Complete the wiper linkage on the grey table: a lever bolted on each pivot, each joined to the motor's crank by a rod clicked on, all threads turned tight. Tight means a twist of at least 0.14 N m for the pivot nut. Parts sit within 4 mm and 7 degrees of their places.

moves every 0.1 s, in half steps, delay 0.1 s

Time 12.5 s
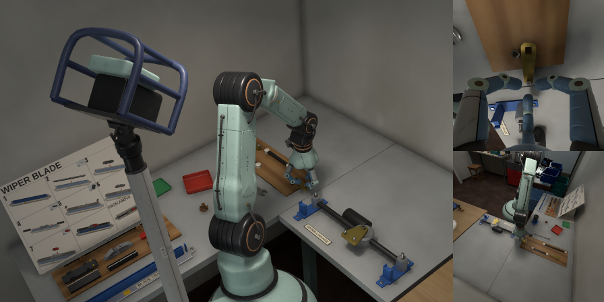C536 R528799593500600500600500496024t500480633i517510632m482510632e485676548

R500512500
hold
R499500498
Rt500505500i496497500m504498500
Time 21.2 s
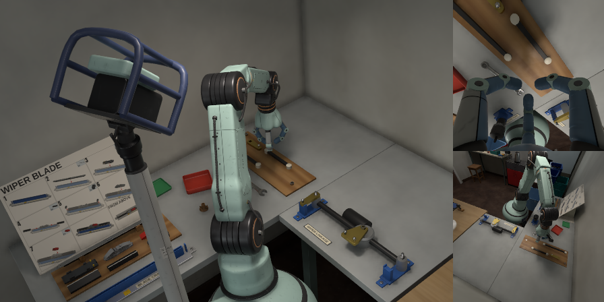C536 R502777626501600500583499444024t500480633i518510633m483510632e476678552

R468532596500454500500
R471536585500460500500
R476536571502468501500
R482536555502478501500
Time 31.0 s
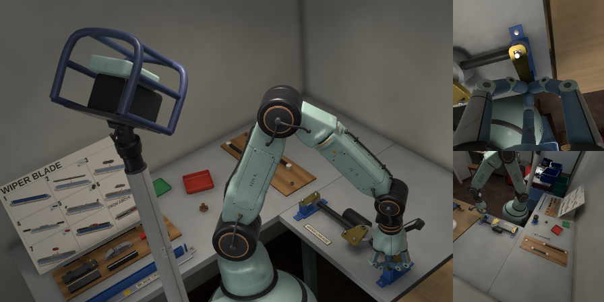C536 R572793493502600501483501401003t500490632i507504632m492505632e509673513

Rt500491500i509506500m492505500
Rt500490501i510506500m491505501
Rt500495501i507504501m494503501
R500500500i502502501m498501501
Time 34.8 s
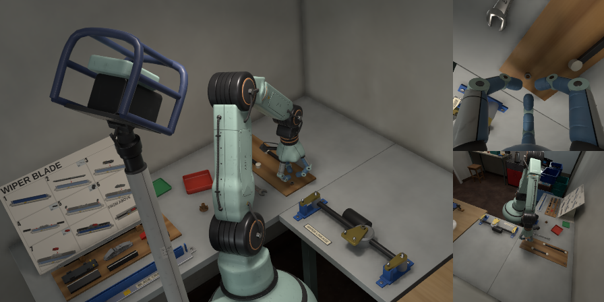C536 R518796602500600500570500571023t500481633i517510633m483510633e481676548

R496530499500498500500
R496536501500496500500
R498532501
R499526498
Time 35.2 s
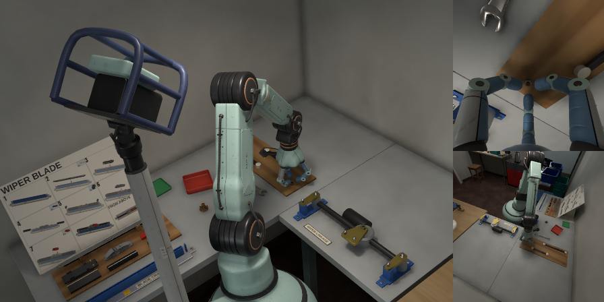C536 R518802602500600500569500572023t500481633i517510633m483510633e482678551

R500520500
R500512500
hold
Rt500504500i496497500m504498500
hold
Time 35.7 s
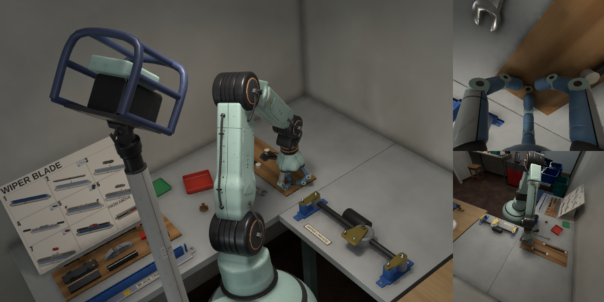C536 R518805602500600500569500573022t500481632i517510632m483510632e484679554

Rt500504500m504498500
Rt500504500i496498500m504498500
Ri496498500m504498500
Rt500504501m504498501
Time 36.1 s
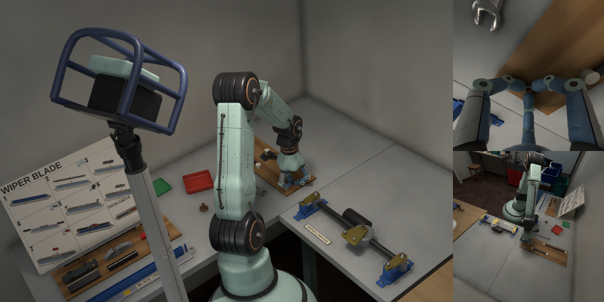C536 R518806602500600500569500572013t500486632i512507632m488508632e484679554

Rt500500499i499499499m501499499
Rt500502497i495497496m504497496
Rt500505495i492495493m508495493
Rt500506496i491495494
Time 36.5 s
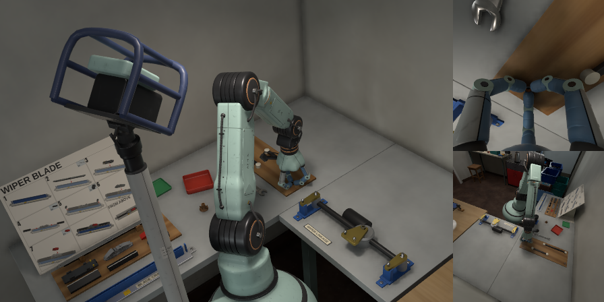C536 R518806602500600500569500572009t500487631i511506631m489506631e484679554

Ri492496495
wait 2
R500484500
R499464498500496500500
R503450495500476500500
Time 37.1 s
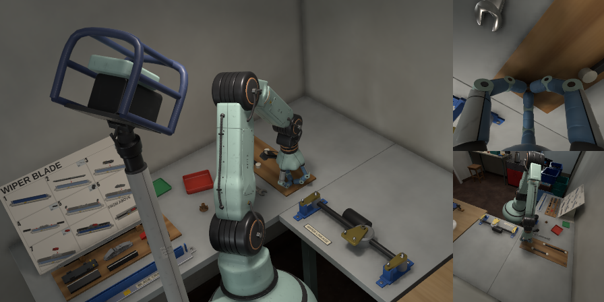C536 R518803602500600500569500573008t500488631i510506631m489506631e483679553

R506444492500454500500
R507446488500438500500
R508452485500428500500
R510460483500426500500
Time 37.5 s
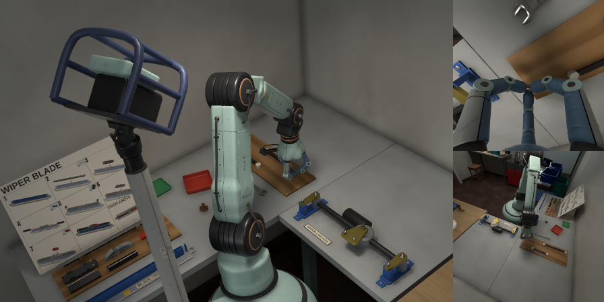C536 R519792599500600501537499593008t500488631i510506631m489506631e480674545

R513464480499424498500
R515468477499422498500
R514472475498424501500
R514476475498426501500
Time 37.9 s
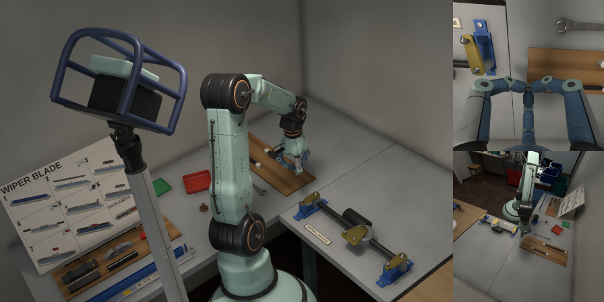C536 R521784595500600501480499598008t500488631i510506631m489506631e478671539

R517480472499424498500
R517486471499424498500
R518488468499426498500
R520492468499426498500
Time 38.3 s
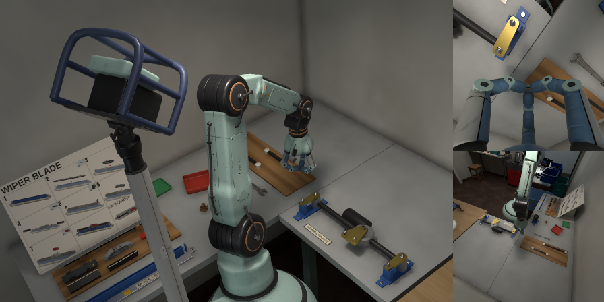C536 R525780588500600501429500571008t500488631i510506631m489506631e476670535

R520498466498424499500
R519504464498424501500
R521508463500424500500
R521518463499424498500
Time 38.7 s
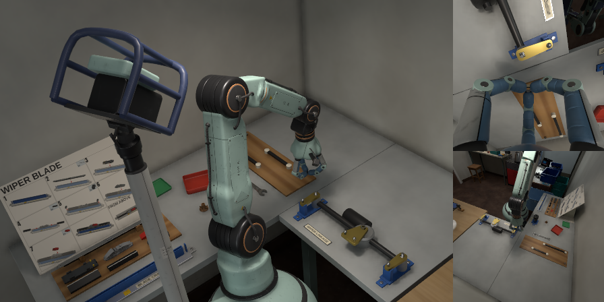C536 R529780581500600501402499521008t500488631i510506631m489506631e476669532

R520524466499428498500
R517528472499440498500
R513526480499454498500
R506516490499476498500
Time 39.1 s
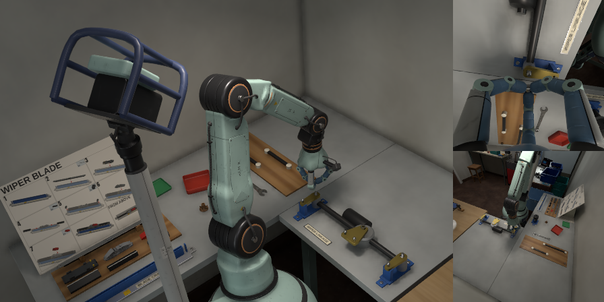C536 R533785574500600501404500472008t500488631i510506631m489506631e478669533

hold
hold
hold
R499512498498502501500i492495494m508495494
R501524498498504501500
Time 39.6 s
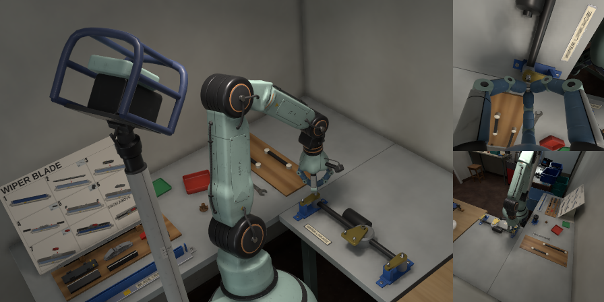C536 R534786573501600500406501466008t500488631i510506631m489506631e478669533

R502526499500504500500
R500522500
R500518500500502500500
R500512500500510500500
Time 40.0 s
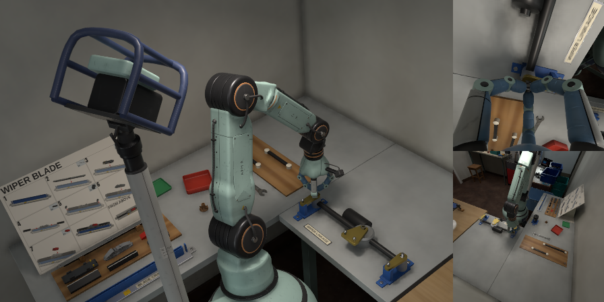C536 R534792573500600500405500468008t500488631i510506631m490506631e481671536

R500506500501546502500
R500502500501586502500
R500502500500606500500
R500502500500608500500
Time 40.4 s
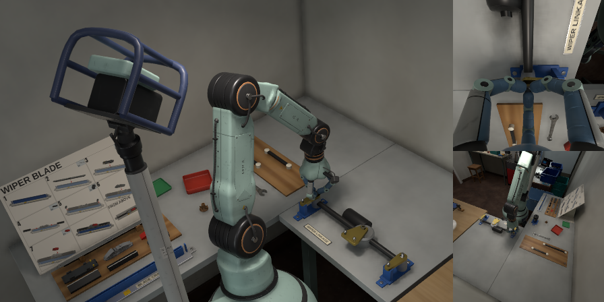C536 R534793573499600500400499502008t500487631i510505631m490506631e482671537

R500502500500610500500
R499502498500608500500
R499502498500608500500
R499502498500610500500
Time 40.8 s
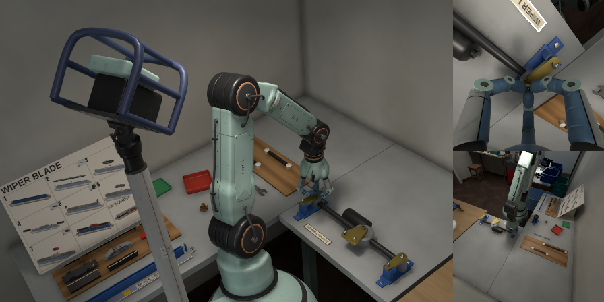C536 R534793573500600500434500575008t500487631i510505631m489506631e482671537

R499500498501608502500
R499500498501610502500
R499502498498610501500
R499502498500610500500
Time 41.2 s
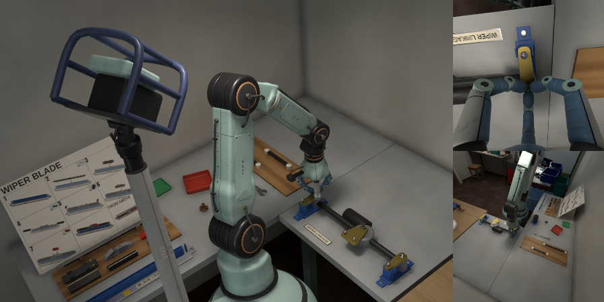C536 R534793573500600500512500599008t500488631i510506631m489506631e482671537

R499502498501610502500
R499502498501610502500
R499502498500610500500
R498502499500608500500
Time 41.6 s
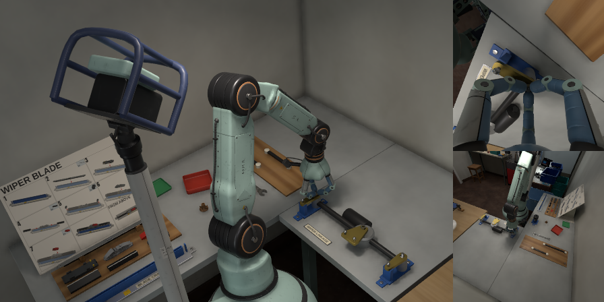C536 R534793573500600500582500557008t500488631i510506631m490506631e482671537

R498502499500608500500
R498502499500610500500
R498502499501608502500
R498502499501610502500
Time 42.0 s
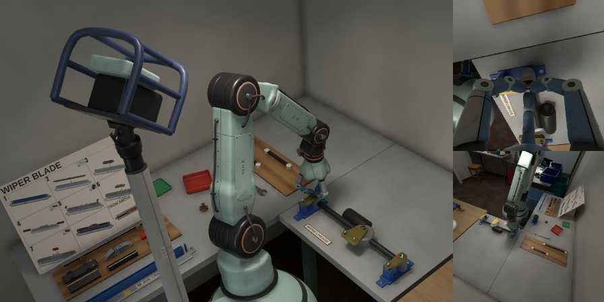C536 R534793573500600500598500478008t500488631i510506631m490506631e482671537

R498502499500610500500
R498502499500610500500
R498502499500610500500
R498502501500610500500
